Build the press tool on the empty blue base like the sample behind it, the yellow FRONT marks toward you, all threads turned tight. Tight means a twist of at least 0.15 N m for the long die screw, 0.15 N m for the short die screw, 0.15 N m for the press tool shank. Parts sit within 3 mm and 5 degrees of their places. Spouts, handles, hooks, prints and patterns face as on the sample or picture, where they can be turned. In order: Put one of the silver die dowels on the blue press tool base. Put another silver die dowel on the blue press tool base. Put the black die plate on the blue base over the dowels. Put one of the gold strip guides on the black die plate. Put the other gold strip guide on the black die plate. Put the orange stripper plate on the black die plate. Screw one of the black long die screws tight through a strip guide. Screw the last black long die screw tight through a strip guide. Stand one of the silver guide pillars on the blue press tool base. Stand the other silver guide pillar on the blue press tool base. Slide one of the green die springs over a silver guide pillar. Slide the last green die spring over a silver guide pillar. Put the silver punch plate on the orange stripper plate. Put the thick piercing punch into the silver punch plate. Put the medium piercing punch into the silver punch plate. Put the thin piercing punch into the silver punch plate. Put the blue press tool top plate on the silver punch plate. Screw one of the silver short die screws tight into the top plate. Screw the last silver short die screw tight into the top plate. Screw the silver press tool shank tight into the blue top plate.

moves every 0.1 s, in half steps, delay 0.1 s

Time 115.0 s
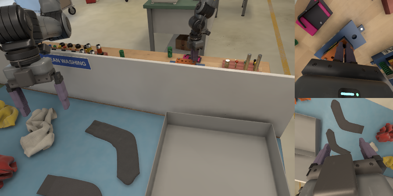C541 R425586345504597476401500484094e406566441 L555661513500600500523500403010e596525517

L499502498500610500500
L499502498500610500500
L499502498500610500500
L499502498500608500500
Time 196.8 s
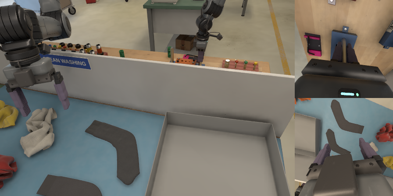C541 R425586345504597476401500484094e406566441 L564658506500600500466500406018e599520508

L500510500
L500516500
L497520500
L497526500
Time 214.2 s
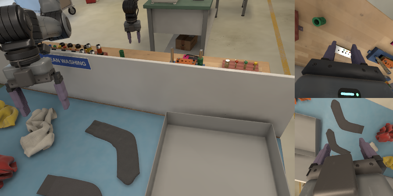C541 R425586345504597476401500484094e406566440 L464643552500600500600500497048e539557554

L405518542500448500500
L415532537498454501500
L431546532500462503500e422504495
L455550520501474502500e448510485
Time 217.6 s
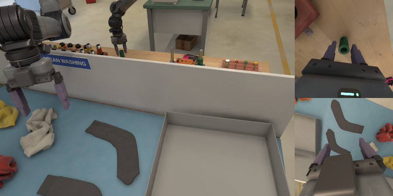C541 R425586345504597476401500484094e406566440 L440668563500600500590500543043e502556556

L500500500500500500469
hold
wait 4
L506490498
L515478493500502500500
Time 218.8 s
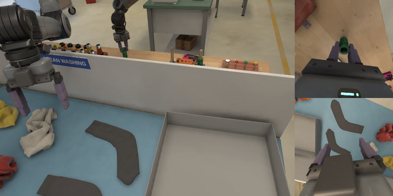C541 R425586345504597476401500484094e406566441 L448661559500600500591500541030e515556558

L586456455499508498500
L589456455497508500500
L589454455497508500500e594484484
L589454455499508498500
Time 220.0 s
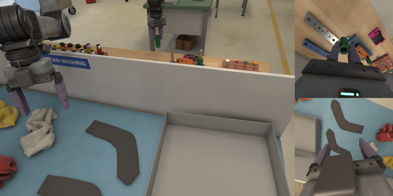C541 R425586345504597476401500484094e406566441 L506630529500600500597500523030e577536545

L567480465500506500500
L553494473500504500500
L533506484
L517512492500502500500
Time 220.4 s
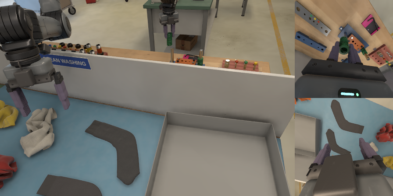C541 R425586345504597476401500484094e406566441 L521626522500600500598500518030e592522532

L506512498
L502506499
L500502500
hold
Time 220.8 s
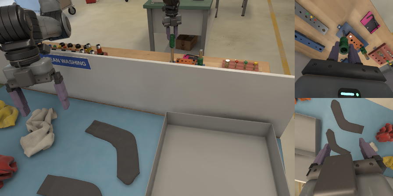C541 R425586345504597476401500484094e406566441 L524628520500600500598500518030e594521530

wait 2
L500504500
L500508500
L500510500
L500510500
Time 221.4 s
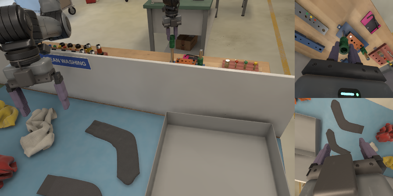C541 R425586345504597476401500484094e406566441 L524629520500600500598500518030e593521530

L500506500
L500502500
L500502500
hold
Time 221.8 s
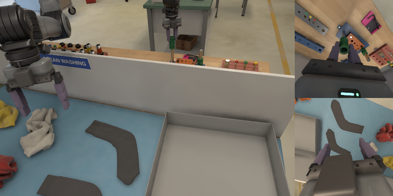C541 R425586345504597476401500484094e406566441 L524630520500600500598500518030e593522530

hold
hold
L500510500
L500522500
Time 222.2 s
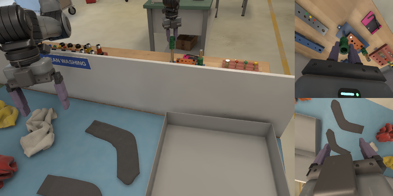C541 R425586345504597476401500484094e406566441 L524631520500600500598500518030e593522530

L500534500
L500544500
L500548500
L500548500
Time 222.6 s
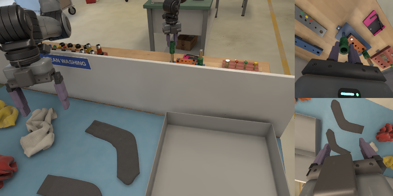C541 R425586345504597476401500484094e406566441 L524640520500600499598500518030e591526531

L500548500
L500548500
L500546500
L500544500
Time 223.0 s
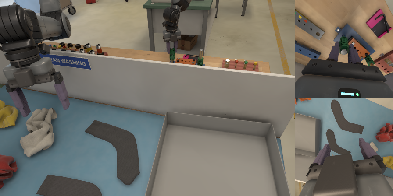C541 R425586345504597476401500484094e406566441 L524651520500600500598500518030e587532532

L500538500
L500530500
L500522500
L500516500
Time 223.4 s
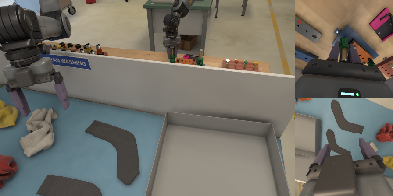C541 R425586345504597476401500484094e406566441 L524659520500600500598500518030e584537533

L500508500
L503504500
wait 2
L501502502
L500500500500500500510
L500500500500500500509
hold
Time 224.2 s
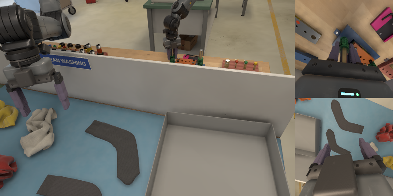C541 R425586345504597476401500484094e406566441 L523660520500600500598500517030e583539533

hold
hold
hold
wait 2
L501488502
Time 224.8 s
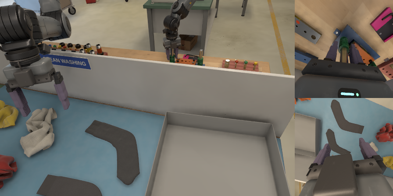C541 R425586345504597476401500484094e406566441 L523660520500600500598500518039e583539533

L501472502
L501452502
L497434500
L492422499500494500500e527462492
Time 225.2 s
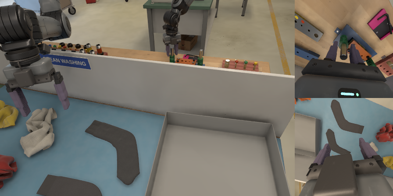C541 R425586345504597476401500484094e406566441 L524652521500600500598500518039e585535532

L482420499500488500500
L465432497500480500500
L450452499500470500533
L440476499500466500500
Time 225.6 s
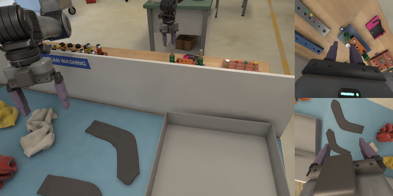C541 R425586345504597476401500484094e406566441 L518636520500600500596500529039e589529533

L439498497500466500500
L441514496500464500500
L441522496500464500500
L440524499500466500500
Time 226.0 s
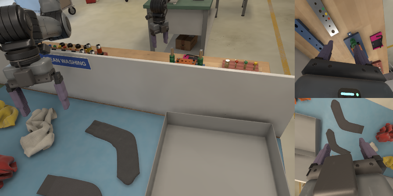C541 R425586345504597476401500484094e406566441 L505636520500600500584500554072e579539540

L440526499500466500500
L442530498499464498500e432548518
L441532496499464498500
L441538496500466500500
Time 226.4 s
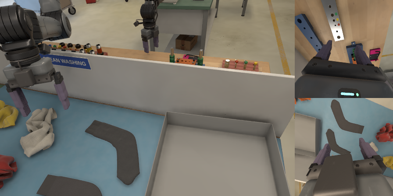C541 R425586345504597476401500484094e406566441 L492642519500600500567500574072e564549546

L443548499500466500500
L446562499500468500500
L449572497500470500500
L462574497500478500500
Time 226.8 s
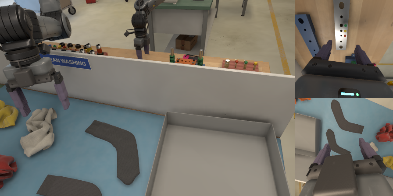C541 R425586345504597476401500484094e406566441 L479655519500600500546500589072e548557549

L474572500501486502500e456518496
L488560502501492502500e471514492
L494546499498496501500e479510493
L497530500498498501500
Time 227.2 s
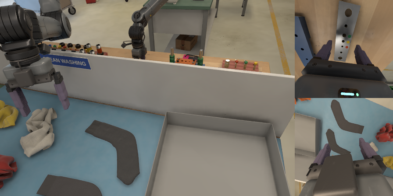C541 R425586345504597476401500484094e406566441 L474669519500600500536500593072e537561549

L500520500
L500510500
L500504500
L502502499
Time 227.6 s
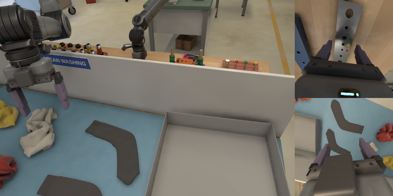C541 R425586345504597476401500484094e406566441 L474673519500600500536500593072e535562548

hold
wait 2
L500502500
L499508498
L499510498
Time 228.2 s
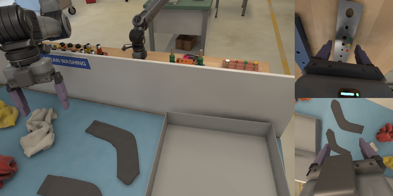C541 R425586345504597476401500484094e406566441 L474674519500600500536500593072e535562548

L499510498
L499510498
L499512498
L500512500
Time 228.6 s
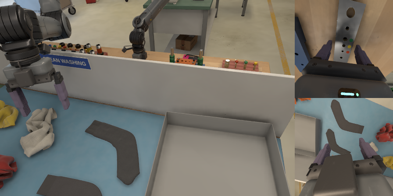C541 R425586345504597476401500484094e406566441 L474676518500600500536500593072e533563548

L501510502
L500510500
L500508500
hold
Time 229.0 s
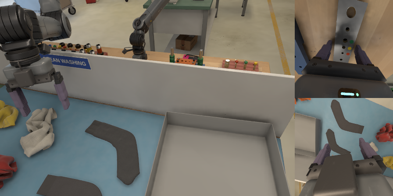C541 R425586345504597476401500484094e406566441 L474678518500600500536500593072e532563547

L500502500
L500502500500500500460
L500500500500500500460
L500498500500500500460
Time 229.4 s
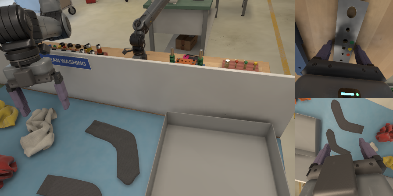C541 R425586345504597476401500484094e406566441 L474679518500600500536500593072e532563547

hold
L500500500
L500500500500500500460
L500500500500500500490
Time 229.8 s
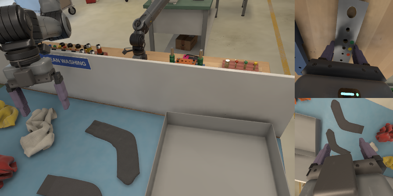C541 R425586345504597476401500484094e406566441 L474679518500600500536500593056e532563547

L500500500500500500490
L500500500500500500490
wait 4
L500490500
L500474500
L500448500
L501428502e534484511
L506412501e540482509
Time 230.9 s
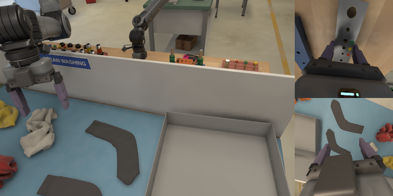C541 R425586345504597476401500484094e406566440 L474672518500600500536500593056e534562548

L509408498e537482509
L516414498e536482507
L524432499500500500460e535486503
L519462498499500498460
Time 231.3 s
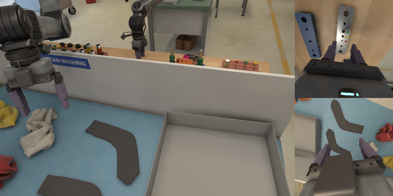C541 R425586345504597476401500484094e406566441 L477653518499600500536500593046e543558550

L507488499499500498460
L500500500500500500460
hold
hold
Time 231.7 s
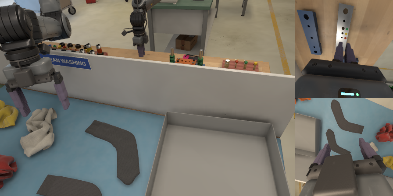C541 R425586345504597476401500484094e406566440 L478650518499600500536500593005e546557551

hold
L499510498500500500540
L497522500500500500540
L493542498500498500540
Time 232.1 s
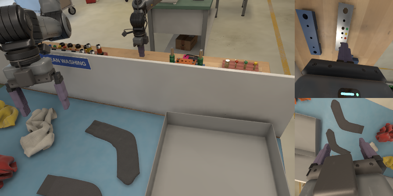C541 R425586345504597476401500484094e406566440 L478651518499600500536500593000e546557551

L490558497500498500540
L489566496500498500540
L490566497500498500540
L493554498500498500530
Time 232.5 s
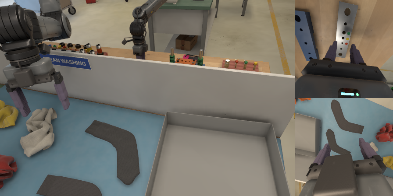C541 R425586345504597476401500484094e406566440 L476664517500600500534500594050e540559550

L496540498500498500500e484512490
L497526500
L499516498
L499508498
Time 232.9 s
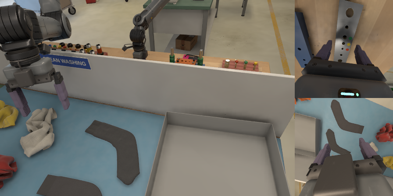C541 R425586345504597476401500484094e406566440 L475672517500600500533500594072e536562548

L500504500
L500502500
hold
hold
hold
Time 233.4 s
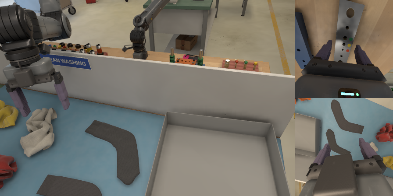C541 R425586345504597476401500484094e406566440 L475673517500600500533500594072e535562548

L500502500
L498508501
L497510500
L499510498
L500512500
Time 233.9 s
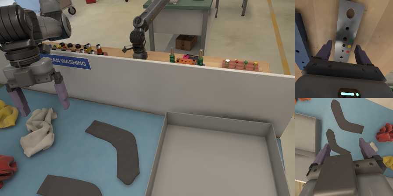C541 R425586345504597476401500484094e406566440 L475675517500600500533500594072e534563548

L498512501
L497510500
L500510500
L502510499
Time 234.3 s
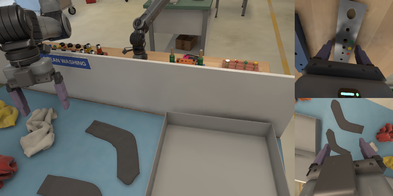C541 R425586345504597476401500484094e406566440 L475677517500600500533500594072e533563547

L500508500
L500504500
hold
hold
L500500500500500500460
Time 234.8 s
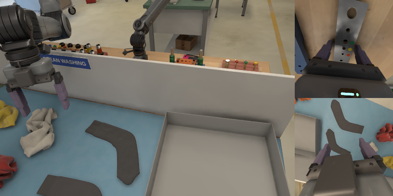C541 R425586345504597476401500484094e406566440 L475679517500600500533500594072e532564547

L500500500500500500460
L500500500500500500460
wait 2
L500500500500500500460
L500500500500500500490
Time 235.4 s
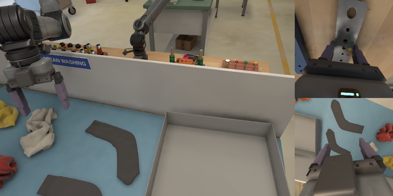C541 R425586345504597476401500484094e406566440 L475679517500600500533500594056e532564547

L500500500500500500490
L500500500500500500490
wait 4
L500486500
L500470500
L498442501e529486510
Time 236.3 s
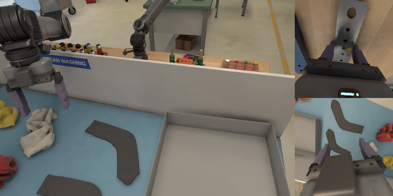C541 R425586345504597476401500484094e406566440 L475678517500600500533500594056e533564547

L503414500e539482510
L509404498e541480511
L513408500e540480509
L523410500e541480506
